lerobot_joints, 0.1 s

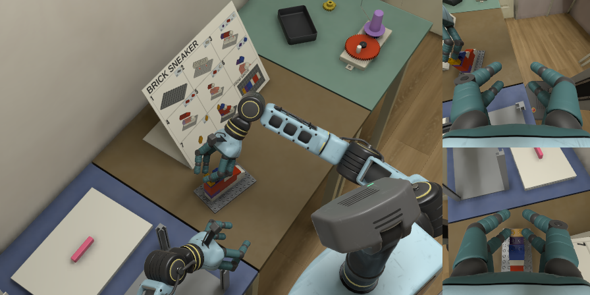R joints 48 20 -35 74 80 -85 30, 554 -40 142, -1 71 -70, 100 2 0, 18, tips 19 -17 131, 19 17 131, -19 17 131, -19 -17 131. L joints 32 65 -41 136 -78 54 -128, 338 52 209, 0 -82 -57, -100 -1 1, 44, tips 19 30 131, 19 -30 131, -19 -31 131, -19 30 131. Torso joints 723. Base. Camera -96 421 1446, 44 -35 -83, -64 -77 -2
{"right_j1.pos": 48.0, "right_j2.pos": 20.1, "right_j3.pos": -35.4, "right_j4.pos": 74.3, "right_j5.pos": 80.3, "right_j6.pos": -84.5, "right_j7.pos": 29.7, "right_grip.pos": 16, "right_thumb_x.pos": 18.5, "right_thumb_y.pos": -16.7, "right_thumb_z.pos": 131.2, "right_index_x.pos": 18.6, "right_index_y.pos": 17.4, "right_index_z.pos": 131.3, "right_middle_x.pos": -18.6, "right_middle_y.pos": 17.1, "right_middle_z.pos": 130.9, "right_ring_x.pos": -18.6, "right_ring_y.pos": -16.9, "right_ring_z.pos": 131.1, "left_j1.pos": 32.0, "left_j2.pos": 65.3, "left_j3.pos": -41.2, "left_j4.pos": 136.1, "left_j5.pos": -78.0, "left_j6.pos": 53.6, "left_j7.pos": -128.1, "left_grip.pos": 40, "left_thumb_x.pos": 18.6, "left_thumb_y.pos": 29.9, "left_thumb_z.pos": 131.4, "left_index_x.pos": 18.6, "left_index_y.pos": -30.5, "left_index_z.pos": 130.6, "left_middle_x.pos": -18.6, "left_middle_y.pos": -30.5, "left_middle_z.pos": 131.1, "left_ring_x.pos": -18.6, "left_ring_y.pos": 30.0, "left_ring_z.pos": 130.8, "t1.pos": 722.7, "forward.pos": 0.0, "left.pos": 0.0, "turn_left.pos": 0.0}

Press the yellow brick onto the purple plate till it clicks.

{"right_j1.pos": 48.2, "right_j2.pos": 20.2, "right_j3.pos": -35.2, "right_j4.pos": 74.4, "right_j5.pos": 80.5, "right_j6.pos": -84.9, "right_j7.pos": 29.9, "right_grip.pos": 13, "right_thumb_x.pos": 18.5, "right_thumb_y.pos": -13.5, "right_thumb_z.pos": 130.6, "right_index_x.pos": 18.6, "right_index_y.pos": 12.6, "right_index_z.pos": 130.2, "right_middle_x.pos": -18.6, "right_middle_y.pos": 13.4, "right_middle_z.pos": 129.8, "right_ring_x.pos": -18.6, "right_ring_y.pos": -13.2, "right_ring_z.pos": 130.0, "left_j1.pos": 32.0, "left_j2.pos": 65.3, "left_j3.pos": -41.2, "left_j4.pos": 136.1, "left_j5.pos": -78.1, "left_j6.pos": 53.6, "left_j7.pos": -128.1, "left_grip.pos": 40, "left_thumb_x.pos": 18.6, "left_thumb_y.pos": 29.9, "left_thumb_z.pos": 131.4, "left_index_x.pos": 18.6, "left_index_y.pos": -30.6, "left_index_z.pos": 130.5, "left_middle_x.pos": -18.6, "left_middle_y.pos": -31.1, "left_middle_z.pos": 131.0, "left_ring_x.pos": -18.6, "left_ring_y.pos": 29.6, "left_ring_z.pos": 130.7, "t1.pos": 722.6, "forward.pos": 0.2, "left.pos": 0.0, "turn_left.pos": 0.0}
